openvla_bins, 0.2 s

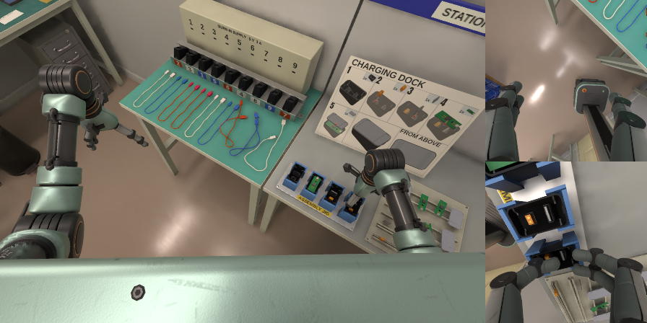R 382 122 809, 10 51 85, 71 -63 30, 16, tips 0 -17 130, 12 16 131, -12 16 131. L -367 -54 705, 0 48 88, 100 -1 1, 126, tips 0 75 145, 12 -74 147, -12 -74 147. Base. Camera 1645, 0 -47 -88

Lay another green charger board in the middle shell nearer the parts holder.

162 142 121 128 123 119 32 128 128 128 128 128 128 128 128 128 128 128 128 128 128 128 255 128 128 128 128 128 128 128 128 128 128 128 128
